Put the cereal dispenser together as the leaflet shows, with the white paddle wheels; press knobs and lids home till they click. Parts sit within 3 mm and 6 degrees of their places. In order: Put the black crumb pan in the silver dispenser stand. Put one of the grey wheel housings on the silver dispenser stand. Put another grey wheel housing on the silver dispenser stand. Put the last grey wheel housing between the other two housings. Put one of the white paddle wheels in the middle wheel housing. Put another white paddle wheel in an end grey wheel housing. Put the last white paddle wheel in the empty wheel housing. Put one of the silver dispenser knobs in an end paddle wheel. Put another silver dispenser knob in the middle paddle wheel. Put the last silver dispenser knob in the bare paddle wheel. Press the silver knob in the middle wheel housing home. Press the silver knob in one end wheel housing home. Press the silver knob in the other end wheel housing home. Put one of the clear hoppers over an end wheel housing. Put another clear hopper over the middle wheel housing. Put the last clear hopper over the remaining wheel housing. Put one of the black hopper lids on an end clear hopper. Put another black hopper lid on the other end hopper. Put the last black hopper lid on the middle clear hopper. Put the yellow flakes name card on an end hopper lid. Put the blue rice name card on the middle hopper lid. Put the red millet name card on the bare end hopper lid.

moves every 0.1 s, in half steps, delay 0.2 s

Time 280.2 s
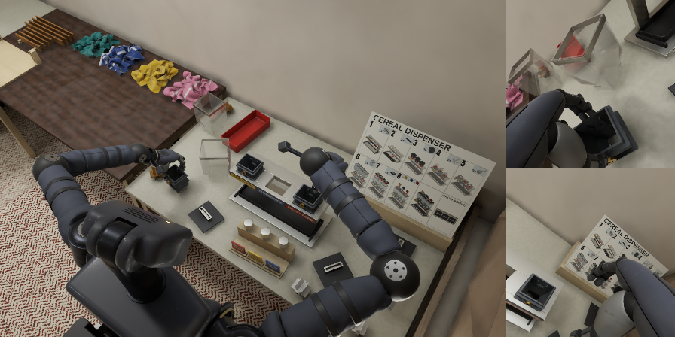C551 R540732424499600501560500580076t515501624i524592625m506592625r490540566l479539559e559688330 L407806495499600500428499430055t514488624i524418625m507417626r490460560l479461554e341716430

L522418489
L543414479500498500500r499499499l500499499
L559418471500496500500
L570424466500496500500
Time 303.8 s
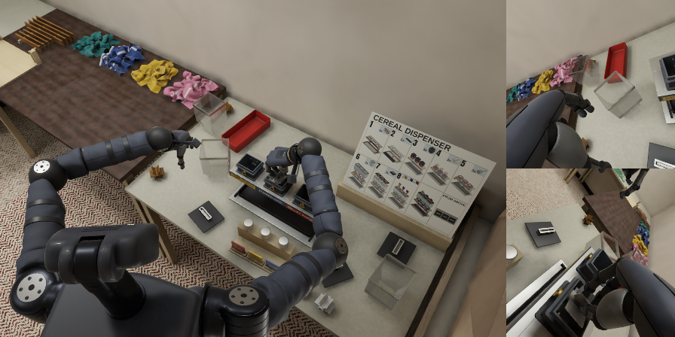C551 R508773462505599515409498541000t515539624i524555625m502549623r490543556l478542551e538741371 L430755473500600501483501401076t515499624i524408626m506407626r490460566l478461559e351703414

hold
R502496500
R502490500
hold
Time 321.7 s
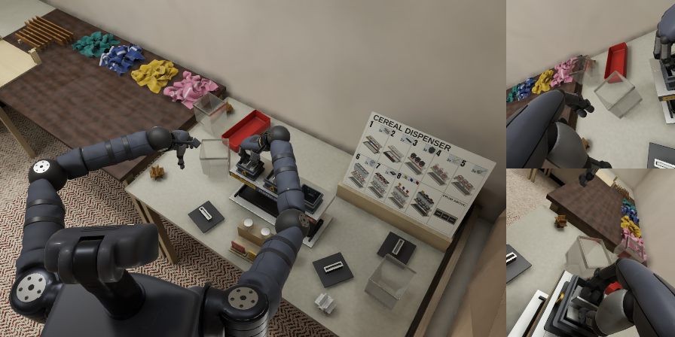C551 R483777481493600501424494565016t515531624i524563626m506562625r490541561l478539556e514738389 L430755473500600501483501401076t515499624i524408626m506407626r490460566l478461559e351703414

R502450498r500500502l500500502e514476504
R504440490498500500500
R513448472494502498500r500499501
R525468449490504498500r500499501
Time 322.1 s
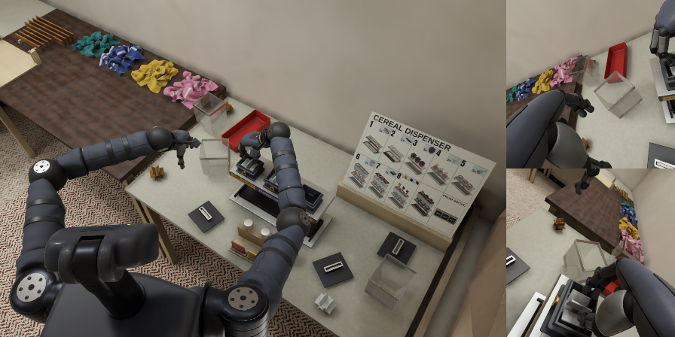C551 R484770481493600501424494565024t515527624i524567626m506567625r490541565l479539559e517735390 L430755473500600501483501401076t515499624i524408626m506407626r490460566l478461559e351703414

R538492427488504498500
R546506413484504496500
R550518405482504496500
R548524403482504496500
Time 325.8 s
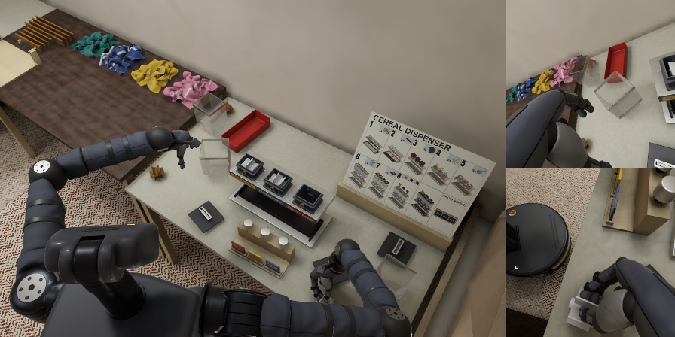C551 R540819369508580441437550559006t515535624i524555626m506557625r490540566l478539560e563730317 L430755473500600501483501401076t515499624i524408626m506407626r490460566l478461559e351703414

Rt500501500i500499500m500499500
Rt501507498i499497499m500498498r500500499l501500499
Rt501513495i498493497m500495497r500500497l501500497
Rt502517493i498491496m499493496
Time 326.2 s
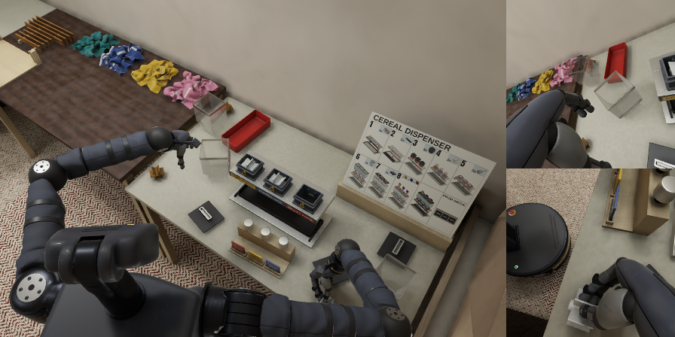C551 R540819369508580441437550559001t515537625i524552626m506553626r490540566l478539560e563730317 L430755473500600501483501401076t515499624i524408626m506407626r490460566l478461559e351703414

Rr500500497l501500497
Rm499492496r500500497l501500497
hold
R498496500i497492497r500500497l500500498
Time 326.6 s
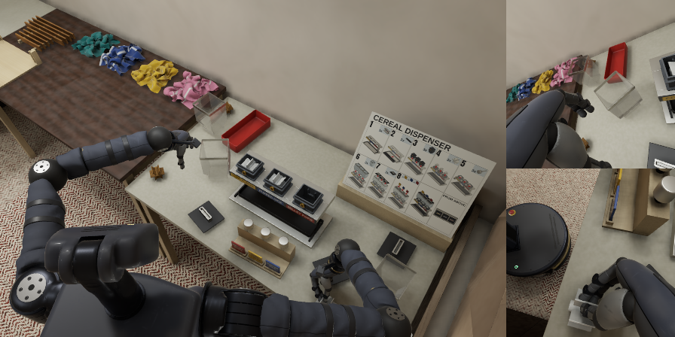C551 R540819369508580441437550559000t515539624i524551625m506553625r490540562l479539556e563730317 L430755473500600501483501401076t515499624i524408626m506407626r490460566l478461559e351703414

R498478500l500500498
R500456502r500501497
R500430514502502500500
R497412528504502502500i498491496l500501499
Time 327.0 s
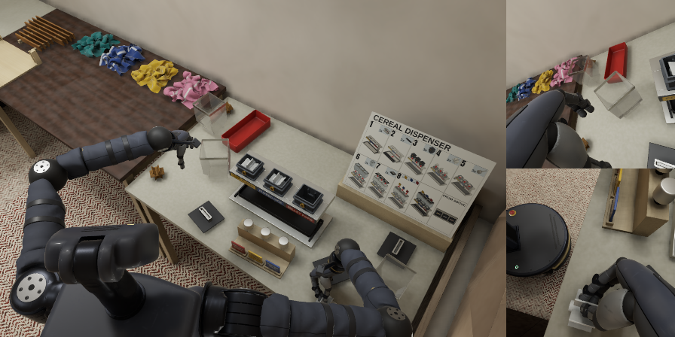C551 R540815369508580441437550559000t515539624i524551625m506553625r490540558l479539553e564727316 L430755473500600501483501401076t515499624i524408626m506407626r490460566l478461559e351703414

R495406546508500506500
R495410564512500510500r499501499l500501499
R494416574514500510500
R494422580514500510500
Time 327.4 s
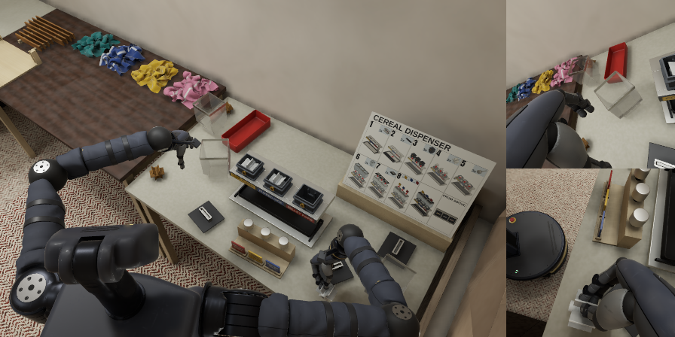C551 R539796378505584446435543563000t515539624i524551625m506553625r490541557l479540552e565722317 L430755473500600501483501401076t515499624i524408626m506407626r490460566l478461559e351703414

R492424582514500510500t502516494i497492497r500501499l500501499
R492426582516500510500e491530550
R492428584516500510500e489526556
R492430584516500510500
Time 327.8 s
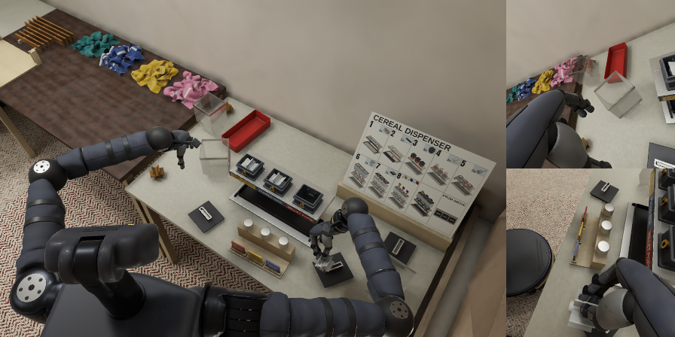C551 R538779396498590456432531567000t515539624i524551625m506553625r490542556l478541551e563728325 L430755473500600501483501401076t515499624i524408626m506407626r490460566l478461559e351703414

R492434588516498512500
R492436590516498512500
R492442594516498510500
R492450596516498510500
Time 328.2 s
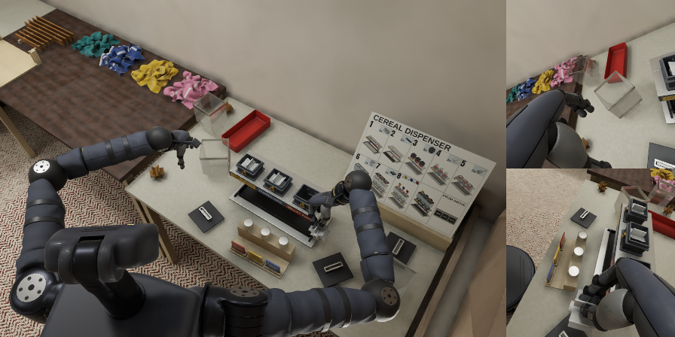C551 R536767413491593465430519569000t515539624i523551625m506553625r490542556l478541551e559733340 L430755473500600501483501401076t515499624i524408626m506407626r490460566l478461559e351703414

R492462594516500510500
R492478590516500508500
R494504570512498506500
R495528548508498504500
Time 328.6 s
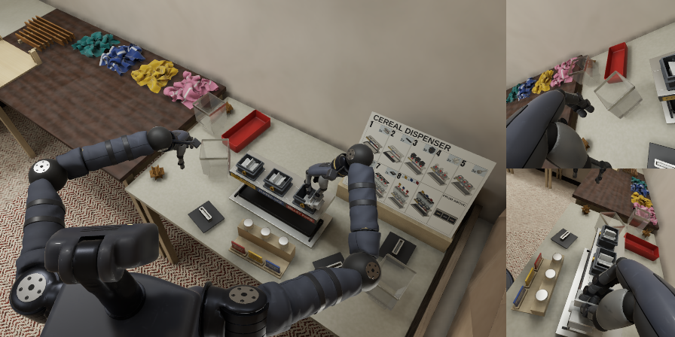C551 R534757434483596476428505570000t515539624i523551625m506553625r490542556l478541551e551733358 L430755473500600501483501401076t515499624i524408626m506407626r490460566l478461559e351703414

R499542524504500502500
R500544508
R500530500
hold
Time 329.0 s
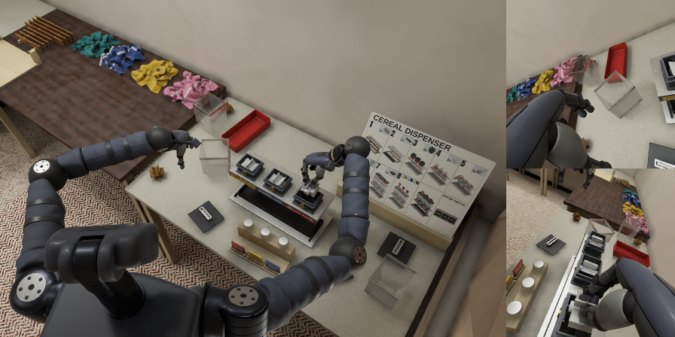C551 R533763443481596480428500569000t515539624i523551625m506553625r490542556l478541551e547736363 L430755473500600501483501401076t515499624i524408626m506407626r490460566l478461559e351703414

R500498500502500500500
hold
R500500498
R500504500502500504500
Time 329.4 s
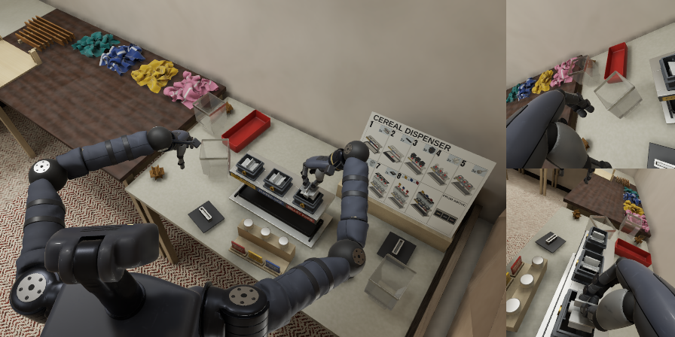C551 R533765443481596481428499569000t515539624i523551625m506553625r490542556l478541551e547736363 L430755473500600501483501401076t515499624i524408626m506407626r490460566l478461559e351703414

R500506500502498506500
R500510500i498491496m500494497r500501500l500501500
R500510500500498502500
R500510500
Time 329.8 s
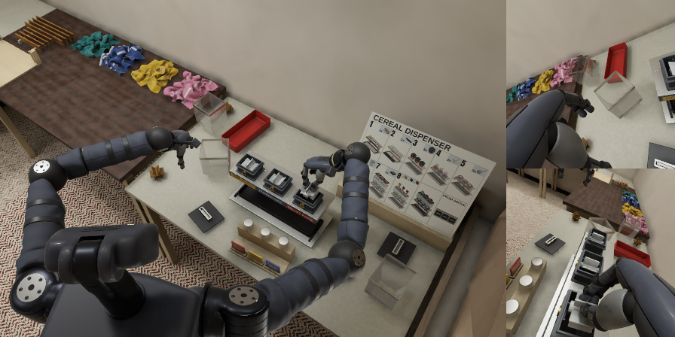C551 R533766443478596481427497568000t515539624i524551625m506553625r490543556l478541551e547737363 L430755473500600501483501401076t515499624i524408626m506407626r490460566l478461559e351703414

R498508500
R496506496
R496504494
R498502496
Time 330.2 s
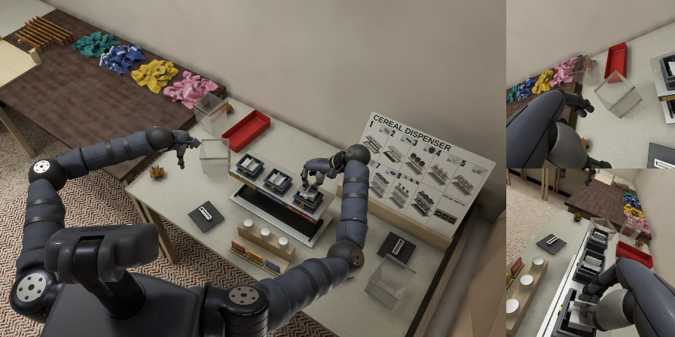C551 R533769443478596481427496568000t515539624i524550625m507553625r490543556l478542551e547738363 L430755473500600501483501401076t515499624i524408626m506407626r490460566l478461559e351703414

R500504498
R500506500
R500506500
R502506504492500506500
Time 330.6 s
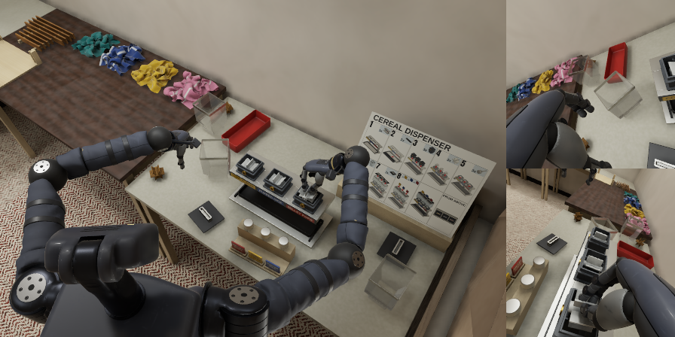C551 R532769442478596481427496568000t515539624i524550625m507553625r490543556l478542551e547739362 L430755473500600501483501401076t515499624i524408626m506407626r490460566l478461559e351703414

R506506506486500512500
R506506508486500512500
R504506506488500508500
R500506504492500504500
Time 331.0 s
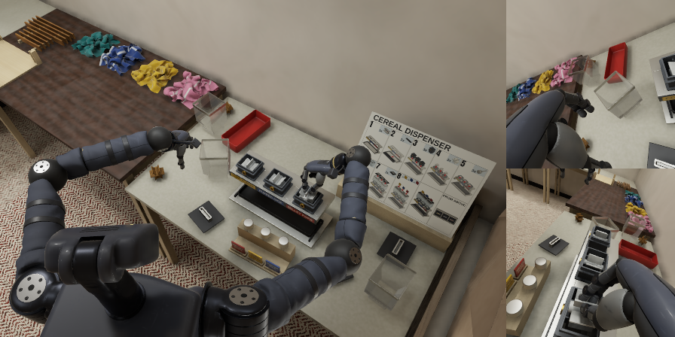C551 R533771443472592474427497568000t515539624i524550625m507553625r490543556l478542551e544737367 L430755473500600501483501401076t515499624i524408626m506407626r490460566l478461559e351703414

R500508500
R500510498
R500510500t503516494m499493497
R500512500
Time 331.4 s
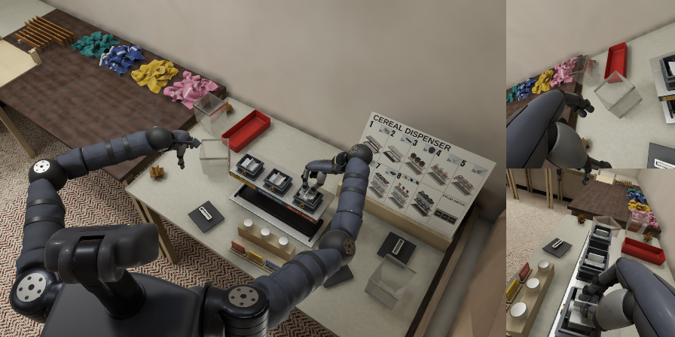C551 R533772444470591470427498568000t515539624i524550625m507553625r490543556l478542551e542736370 L430755473500600501483501401076t515499624i524408626m506407626r490460566l478461559e351703414

R500512500
R500510500
R500510500
R500512498
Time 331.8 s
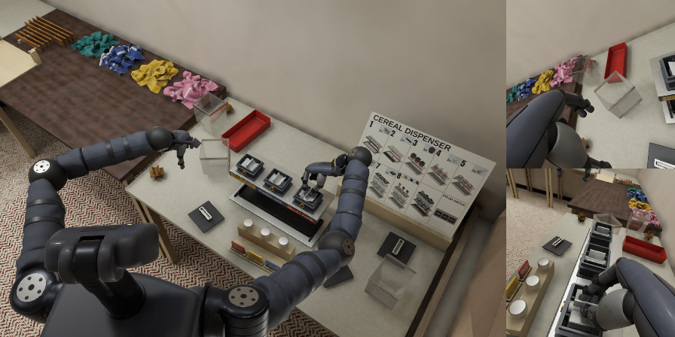C551 R533775444470591470427498568000t515539624i524550625m507553625r490543556l478542551e542737370 L430755473500600501483501401076t515499624i524408626m506407626r490460566l478461559e351703414

R500510500
hold
hold
hold
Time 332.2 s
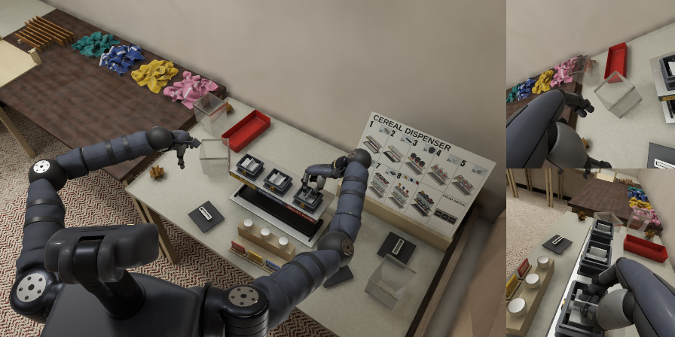C551 R533777444470591471427498568000t515539624i524551625m507553625r490543556l478542551e541737370 L430755473500600501483501401076t515499624i524408626m506407626r490460566l478461559e351703414

R500502500t502508497i498495498m500497498
Rt501500500i500499500m500499500
Rt500499500i500502500m500502500
R498498498t500498500i500503500m500503500
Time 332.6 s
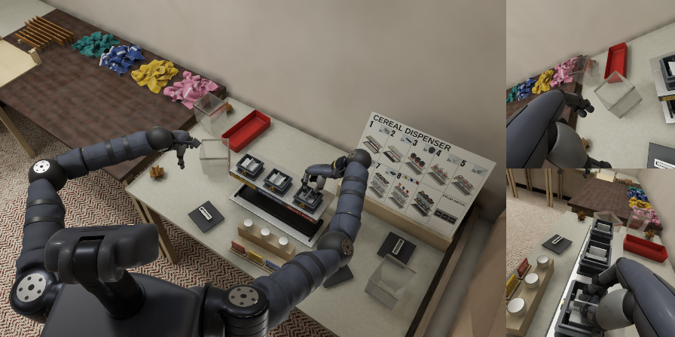C551 R533777444470591471427498568000t515538624i524551625m507553625r490543556l478542551e541738370 L430755473500600501483501401076t515499624i524408626m506407626r490460566l478461559e351703414

Rt500497500i500504500m500504500
R500498500t500493500i500509500m500508500r500499502l500499501
Rt500495500r500500504l501498505
Rt500498500i500506500r500499504l500499503
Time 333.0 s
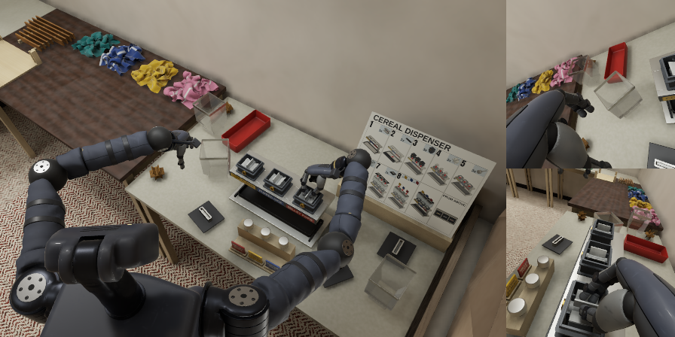C551 R533777444470591471427498568008t515534624i524556625m507558625r490543556l478542551e541738370 L430755473500600501483501401076t515499624i524408626m506407626r490460566l478461559e351703414

R500496500t500498500i500505500m500504500r500497504l501498505
R500480500t500490500i500512500m499514500r500497504l501499504
R500460500t500481500i500519500m499524500r500499504
R498442496t500482500i500518500m500518500r500501503e516478492
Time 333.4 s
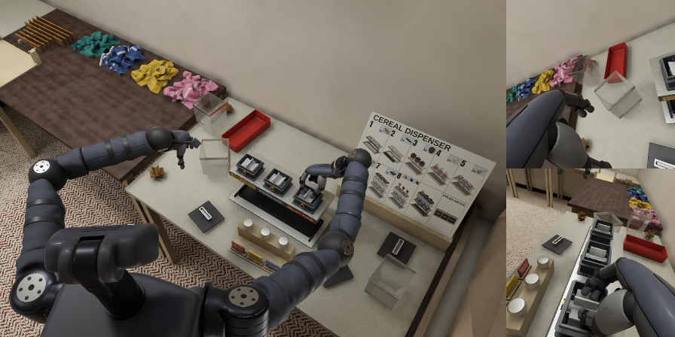C551 R533774444470591471427498568029t515525624i524569625m506570625r490540563l479539558e542737370 L430755473500600501483501401076t515499624i524408626m506407626r490460566l478461559e351703414

R494434492500502500500r500500502l500500502
R484452480500508500500m500501500r500500502
R475480465500512500500
R463512447500516500500
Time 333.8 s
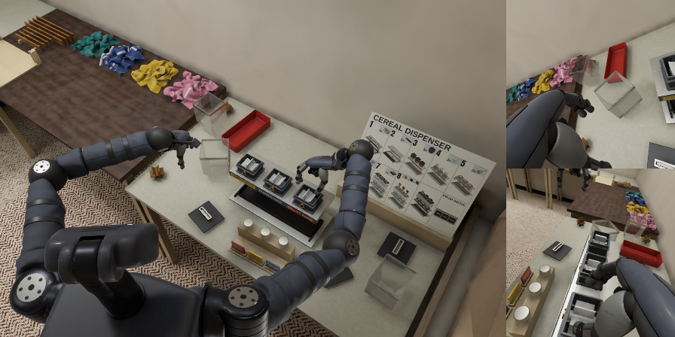C551 R531763441470591472430498571058t515511624i524583625m506584625r490540566l479539560e546735366 L429755473500600501483501401076t515499624i524408626m506407626r490460566l478461559e351703414

R453536435498520500500
R446552427498524502500
R446558427500524502500
R448564429500522500500
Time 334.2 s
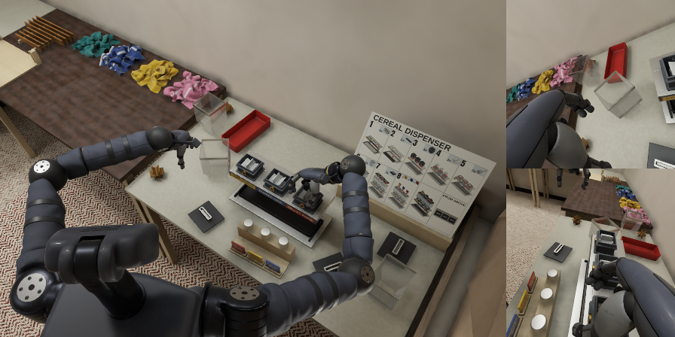C551 R522770429466591476440499580058t515510624i524583625m506583625r490540566l479539560e554742346 L430755473500600501483500401076t515499624i524408626m506407626r490460566l478461559e351703414

R451572437498520500500
R463584453498516502500
R479588472500510502500
R490574486500504500500
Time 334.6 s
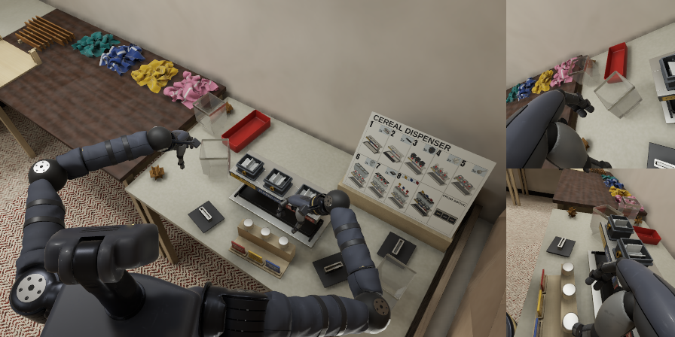C551 R512785416463591480452500588058t515510624i524583625m506583625r490540566l479539560e557744328 L430755472500600501483501401076t515499624i524408626m506407626r490460566l478461559e351703414

R496554496
R498528500
R500510500
hold
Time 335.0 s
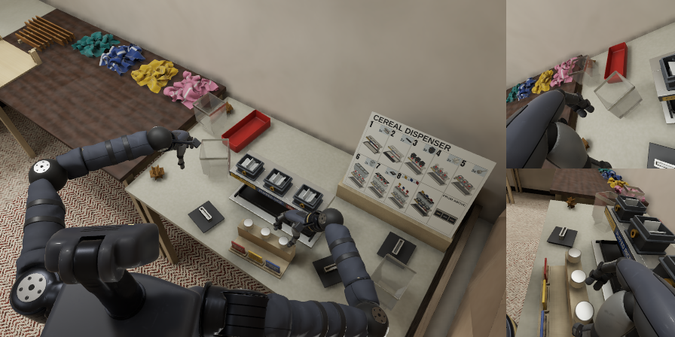C551 R511797414462591481454500589058t515510624i524583625m506583625r490540566l479539560e556748325 L430755473500600501483501401076t515499624i524408626m506407626r490460566l478461559e351703414

hold
R500512500t500506500i499495500m500496500
R500524500m500495500
R500530500t500506500i500495500m500495500
R502530500t500504500i500495500m500495500e496506504
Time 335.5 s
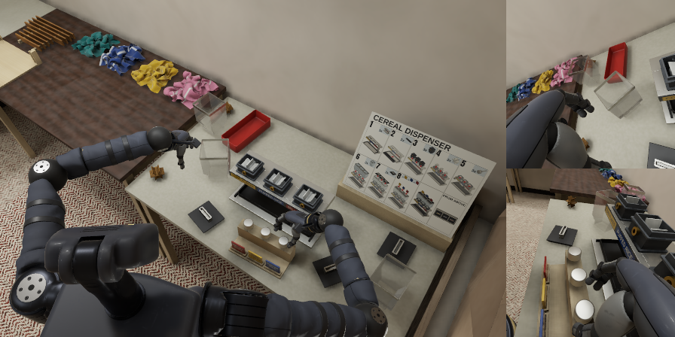C551 R511799414462591481454500589053t515513624i524581625m506581625r490540566l479539560e555749325 L430755473500600501483501401076t515499624i524408626m506407626r490460566l478461559e351703414

R500530500t500504500i500495500m500495500
R500528500i500495500m500496500
R498518498t500503500i500495500m500496500
Rt500503500i500495500m500496500
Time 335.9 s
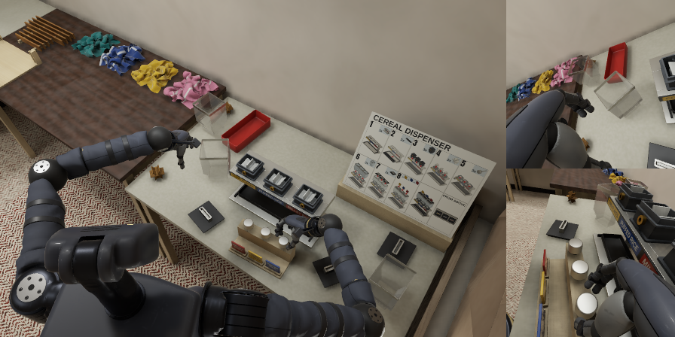C551 R511806414462591481454500589041t515519624i524575625m506575625r490540566l479539560e554751326 L430755473500600501483501401076t515499624i524408626m506407626r490460566l478461559e351703414

R500500500t500504500i500495500m500496500
Rt500504500i500495500m500496500
R500500500498500500500t500504500i500495500m500496500
Rt500501500i500499500m501500500
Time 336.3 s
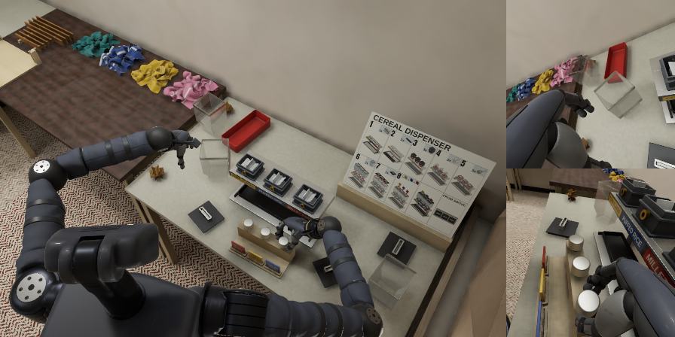C551 R511807414463591481454500589032t515522624i524568625m506570625r490540566l479539560e553751326 L430755473500600501483501401076t515499624i524408626m506407626r490460566l478461559e351703414

Rt501516497i499493498m500494498r500500498l500500498
Rt503531489i498486495m499486494r500500497
Rt504540483i497480493m499481492l501500497
Ri497480493r500500497
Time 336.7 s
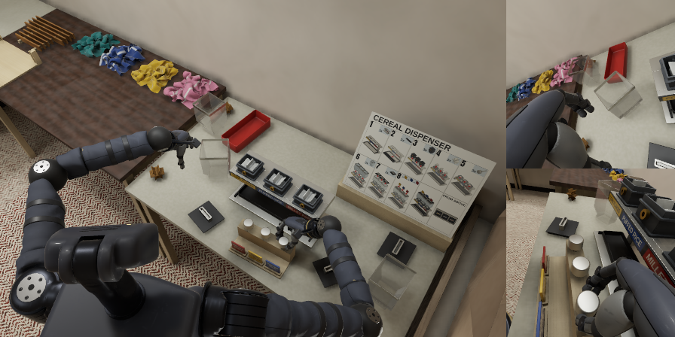C551 R511807414463591480454500589029t515524624i524567625m506569625r490540565l478539559e553751326 L430755473500600501483501401076t515499624i524408626m506407626r490460566l478461559e351703414

Rt504539483i497478492m500480492r500500497l501501497
Rr500500497
Rr500500497l500500498
Rr500500497l500500498
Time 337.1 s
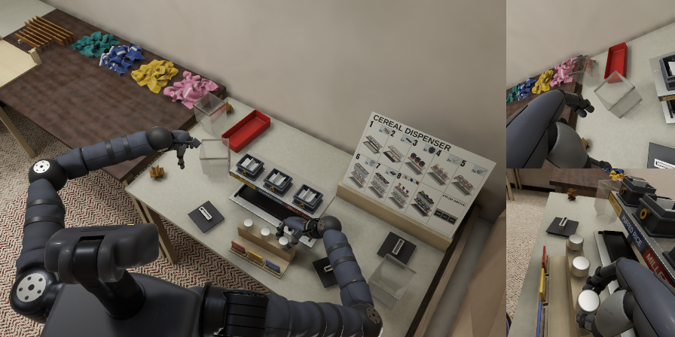C551 R511807414463591480454500589027t516526624i523567625m506568625r490540561l479540556e553751326 L430755473500600501483501401076t515499624i524408626m506407626r490460566l478461559e351703414

R500496500
R500480500r500501498l500501498
R500456500
R500428500
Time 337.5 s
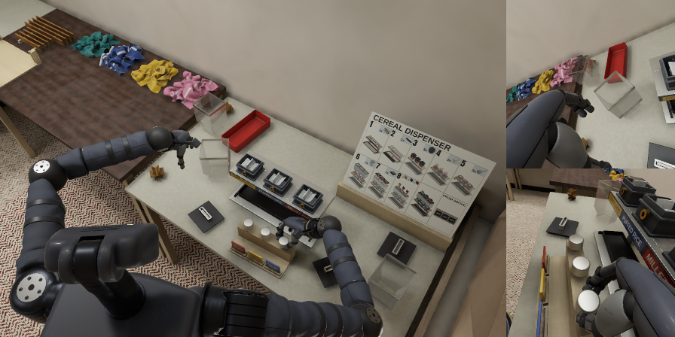C551 R511806414463591480454500589027t515526624i524567625m507568625r491540558l479540553e554751326 L430755473500600501483501401076t515499624i524408626m506407626r490460566l478461559e351703414

R500408500r499501499l500501499
R498408498504500496500
R496422498508500492500
R496446496512498484500r500501499l500500499
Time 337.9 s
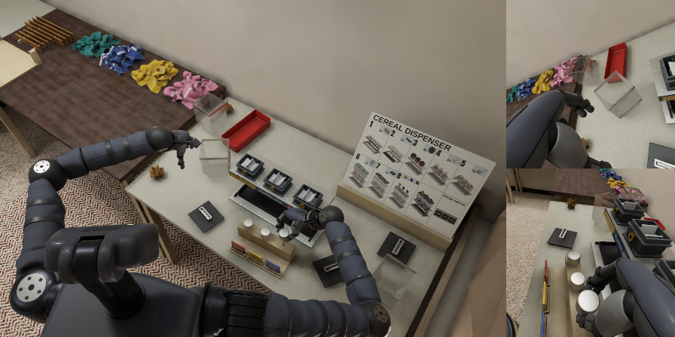C551 R511789414464591481454500589027t515526624i524567625m507568625r490542557l478542552e558743325 L430755473500600501483501401076t515499624i524408626m506407626r490460566l478461559e351703414

R494468494516498478500
R490482492521498474500
R490492492523496473500
R490498490523496471500
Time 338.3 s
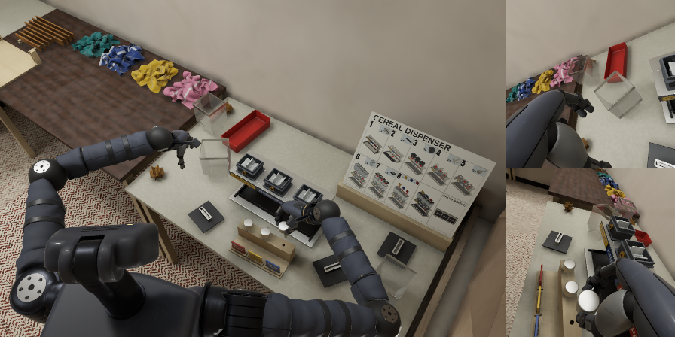C551 R510780413481598494452496588027t515526624i524567625m507568625r490542556l478542551e561736322 L430755473500600501483501401076t515499624i524408626m506407626r490460566l478461559e351703414

R492502492523496471500
R490506492523494473500
R490506492523494471500
R490508490523494471500
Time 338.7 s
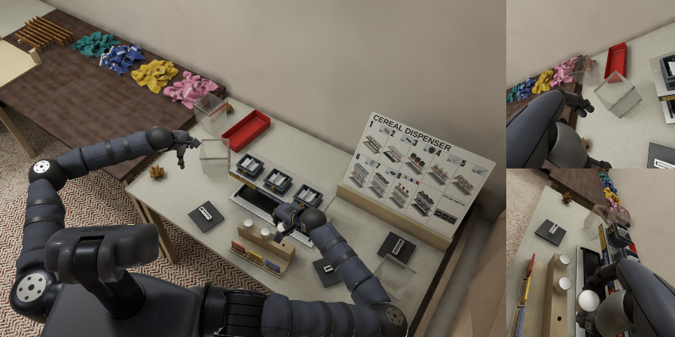C551 R509781412500600509448492585027t515526624i524567625m507568625r490542556l478542551e562732319 L430755473500600501483501401076t515499624i524408626m506407626r490460566l478461559e351703414

R492508490525494471500
R492508492525494471500
R492506492523492471500
R492508492523492471500
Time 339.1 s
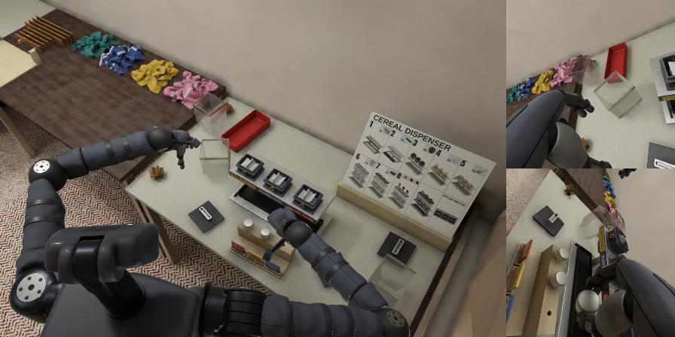C551 R508783411523593529442489581027t515526624i524567625m507568625r490542556l478542551e562733316 L430755473500600501483501401076t515499624i524408626m506407626r490460566l478461559e351703414

R492510492523492471500
R494510490523492471500
R494508490523490471500
R492508490523490471500
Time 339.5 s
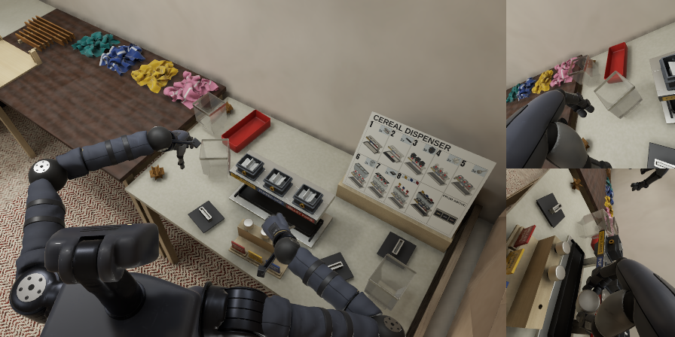C551 R507784410539580545435490575027t516526624i524567625m507568625r490542556l478542551e560738313 L430755473500600501483501401076t515499624i524408626m506407626r490460566l478461559e351703414

R492506492521490470500
R494506492521490470500
R496504492521488470500
R498502492521488470500
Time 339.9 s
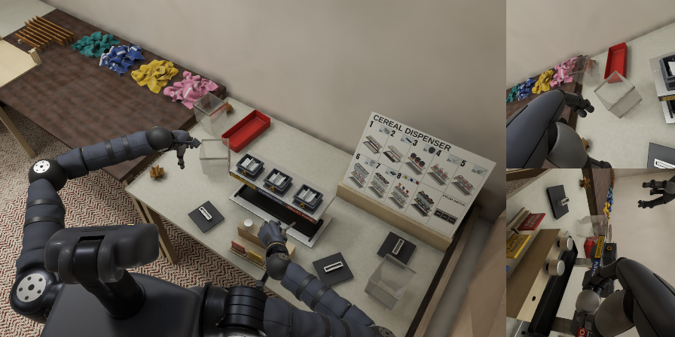C551 R506785408551562560427493568027t516526624i524567625m507568625r490542556l478542551e557744309 L430755473500600501483501401076t515499624i524408626m506407626r490460566l478461559e351703414

R504500498519490472500
R514500514516492478500
R523500529512494484500
R529500537506496490500
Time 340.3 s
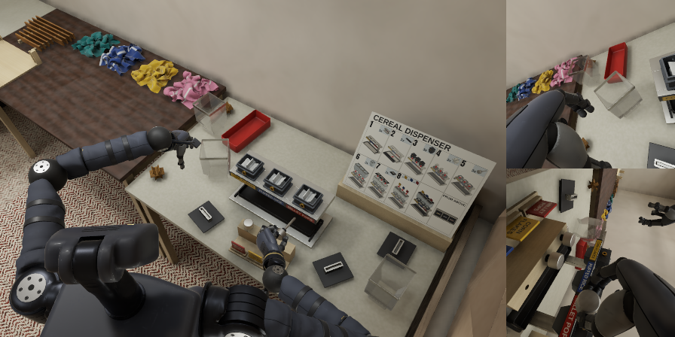C551 R508785410555544571422499562027t516526624i524567625m507568625r490542556l478542551e555746305 L430755473500600501483501401076t515499624i524408626m506407626r490460566l478461559e351703414

R529498535
R517498522
R506498508
hold
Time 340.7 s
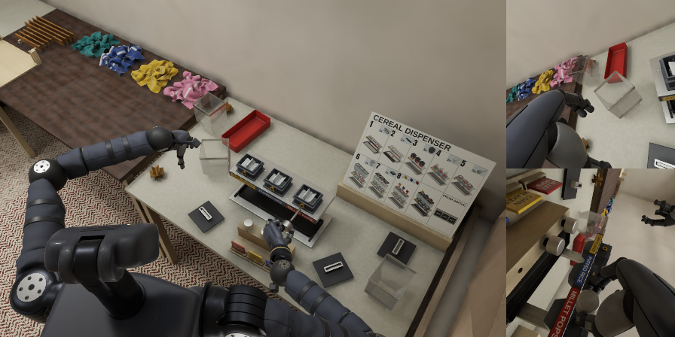C551 R513784416556541572421500561027t516526624i524567625m507568625r490542556l478542551e556746307 L430755473500600501483501401076t515499624i524408626m506407626r490460566l478461559e351703414

hold
hold
R502500502
R504500506
R506498508
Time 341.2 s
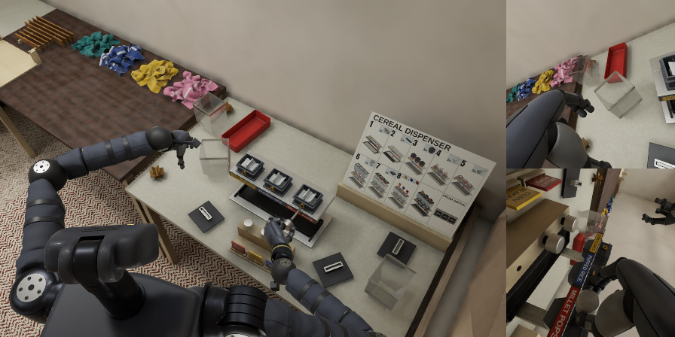C551 R513784416556541572421500561027t516526624i524567625m507568625r490542556l478542551e556746308 L430755473500600501483501401076t515499624i524408626m506407626r490460566l478461559e351703414

R506498508
R506500508
R506500510
R506500508
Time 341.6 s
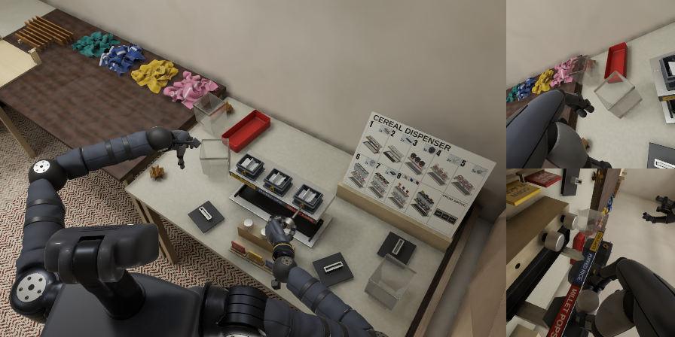C551 R514784418556541572421500561027t516526624i524567625m507568625r490542556l478542551e556746309 L430755473500600501483501401076t515499624i524408626m506407626r490460566l478461559e351703414

R508500508
R508500508502500500500
R506498508
R506500508
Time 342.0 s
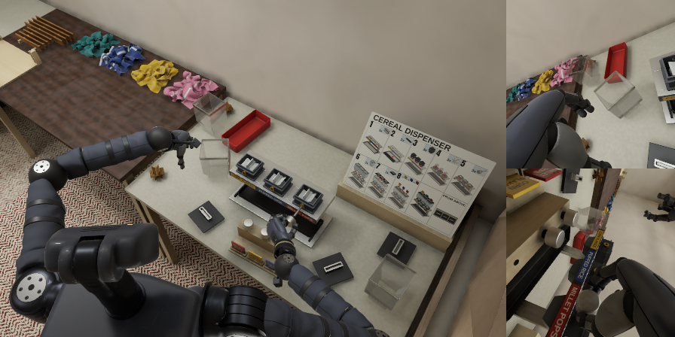C551 R516784420556541572421500561027t516526624i524567625m507568625r490542556l478542551e556746309 L430755473500600501483501401076t515499624i524408626m506407626r490460566l478461559e351703414

R506500508
R506498508
R506498508
R508500508
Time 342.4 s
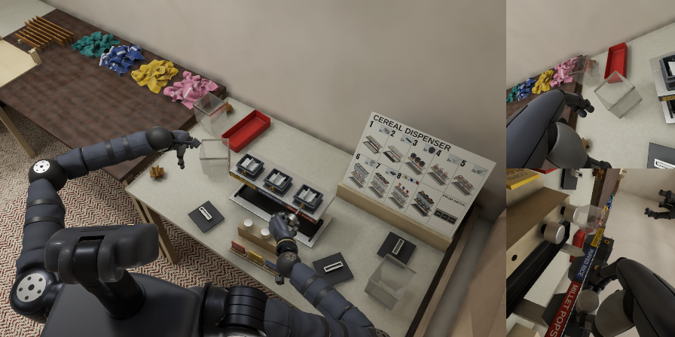C551 R517784422556540572421499561027t516526624i524567625m507568625r490542556l478542551e556746310 L430755473500600501483501401076t515499624i524408626m506407626r490460566l478461559e351703414

R508500508
R506500510
R506500510
R506500508
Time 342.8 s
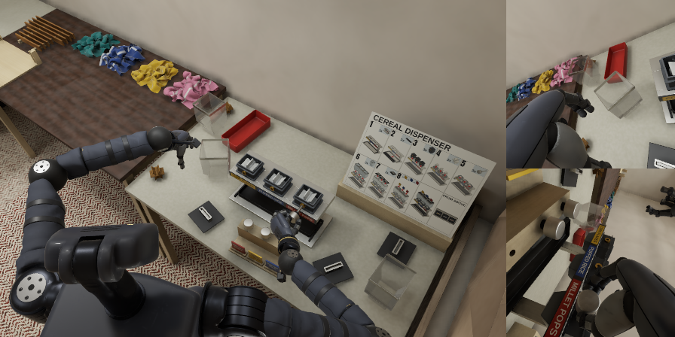C551 R519784424556540572421499561027t516526624i524567625m507568625r490542556l478542551e557746311 L430755473500600501483501401076t515499624i524408626m506407626r490460566l478461559e351703414

R506498508
R506498508
R508498508
R506500508
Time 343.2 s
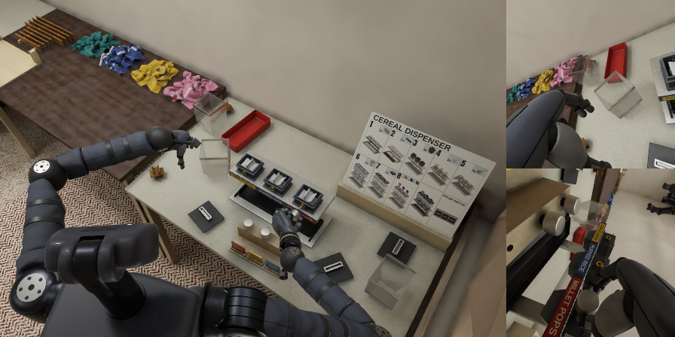C551 R520784426556541572421499561027t516526624i524567625m507568625r490542556l478542551e557746312 L430755473500600501483501401076t515499624i524408626m506407626r490460566l478461559e351703414

R506500508
R506500508
R508498508
R506498508
